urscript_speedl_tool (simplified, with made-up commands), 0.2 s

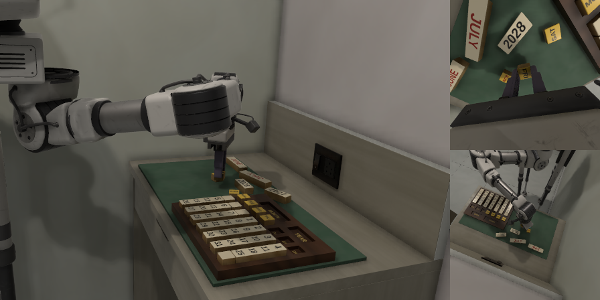R 6 382 1117, 0 100 0, -21 0 -98, 24. Camera 437, 1 28 96, 100 -5 0

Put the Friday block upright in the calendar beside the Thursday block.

speedl(in_tool([0.083, 0.121, -0.066, 0.00, 0.00, -1.04]), a=5)
rq_move(220)
